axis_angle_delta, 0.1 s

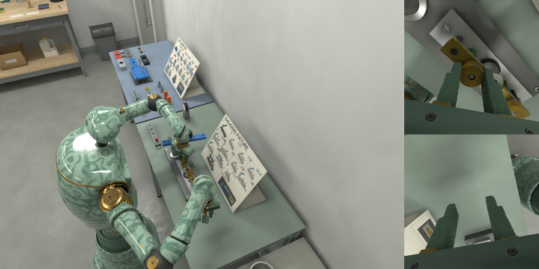R 392 -387 211, 0 0 -100, -99 13 0, 38. L 439 4 116, -1 0 -100, 56 -83 0, 27. Base. Camera 182 -898 1252, 26 65 -71, 92 -39 -2

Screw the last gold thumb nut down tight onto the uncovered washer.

right position: 0.0 0.1 0.0; rotation: -0.87 0.50 0.01 0.1
left position: 0.2 0.1 0.1; rotation: -0.02 -0.02 -1.00 26.2; gripper: 0.0
base: 0.0 0.0 0.0
